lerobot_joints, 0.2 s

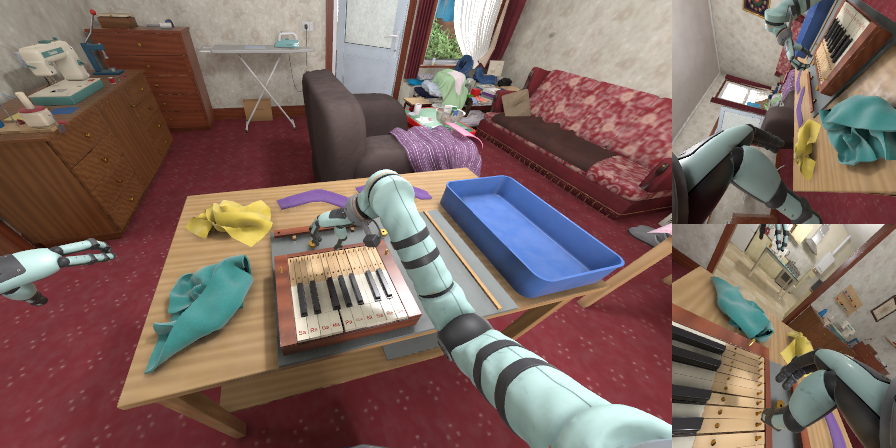R joints 48 18 -7 99 86 -114 15, 547 -91 123, 5 7 -100, 52 85 9, 34, tips 13 16 105, 20 63 105, 6 62 105. L joints 8 72 17 129 93 -66 -3, 467 327 214, 49 10 -87, -58 78 -24, 81, tips 13 10 103, 18 -89 104, 3 -90 105. Torso joints 202. Base. Head -12 33. Camera 172 -17 548, 71 -17 -69, -20 -98 4
{"right_j1.pos": 47.6, "right_j2.pos": 17.5, "right_j3.pos": -6.5, "right_j4.pos": 99.4, "right_j5.pos": 85.8, "right_j6.pos": -113.7, "right_j7.pos": 14.6, "right_grip.pos": 42, "right_thumb_x.pos": 12.5, "right_thumb_y.pos": 16.2, "right_thumb_z.pos": 104.5, "right_index_x.pos": 20.3, "right_index_y.pos": 62.5, "right_index_z.pos": 105.3, "right_middle_x.pos": 5.7, "right_middle_y.pos": 62.2, "right_middle_z.pos": 104.8, "left_j1.pos": 7.7, "left_j2.pos": 72.2, "left_j3.pos": 17.1, "left_j4.pos": 128.9, "left_j5.pos": 92.7, "left_j6.pos": -65.8, "left_j7.pos": -3.5, "left_grip.pos": 100, "left_thumb_x.pos": 12.8, "left_thumb_y.pos": 10.4, "left_thumb_z.pos": 103.3, "left_index_x.pos": 17.8, "left_index_y.pos": -89.1, "left_index_z.pos": 104.2, "left_middle_x.pos": 3.4, "left_middle_y.pos": -89.6, "left_middle_z.pos": 105.2, "t1.pos": 202.4, "forward.pos": 0.0, "left.pos": 0.0, "turn_left.pos": 0.0, "pan.pos": -12.0, "tilt.pos": 33.4}

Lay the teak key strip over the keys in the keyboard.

{"right_j1.pos": 50.3, "right_j2.pos": 15.2, "right_j3.pos": -6.5, "right_j4.pos": 95.2, "right_j5.pos": 71.0, "right_j6.pos": -108.7, "right_j7.pos": 22.2, "right_grip.pos": 42, "right_thumb_x.pos": 12.2, "right_thumb_y.pos": 15.6, "right_thumb_z.pos": 104.5, "right_index_x.pos": 19.5, "right_index_y.pos": 62.7, "right_index_z.pos": 105.5, "right_middle_x.pos": 5.7, "right_middle_y.pos": 62.2, "right_middle_z.pos": 104.8, "left_j1.pos": 7.6, "left_j2.pos": 72.3, "left_j3.pos": 17.3, "left_j4.pos": 129.0, "left_j5.pos": 92.9, "left_j6.pos": -65.8, "left_j7.pos": -3.4, "left_grip.pos": 100, "left_thumb_x.pos": 12.7, "left_thumb_y.pos": 10.2, "left_thumb_z.pos": 103.3, "left_index_x.pos": 17.8, "left_index_y.pos": -89.0, "left_index_z.pos": 104.3, "left_middle_x.pos": 3.4, "left_middle_y.pos": -89.4, "left_middle_z.pos": 105.3, "t1.pos": 201.5, "forward.pos": 0.0, "left.pos": 0.0, "turn_left.pos": 0.0, "pan.pos": -11.9, "tilt.pos": 33.5}
